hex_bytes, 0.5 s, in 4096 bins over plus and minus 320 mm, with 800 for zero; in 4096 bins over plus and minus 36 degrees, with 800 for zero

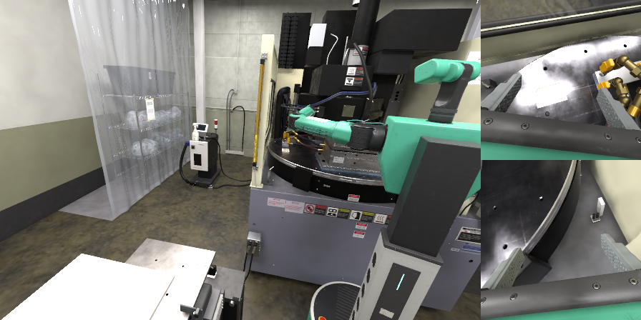R 1245 434 1112, 18 69 70, 94 8 -32, 110. L 437 321 1660, -52 77 36, 57 1 82, 108. Base. Camera 1544, 2 35 94, 100 -5 0

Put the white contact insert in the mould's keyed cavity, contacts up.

8008008008008008000006797FC9C9AB07F34BD046800800800
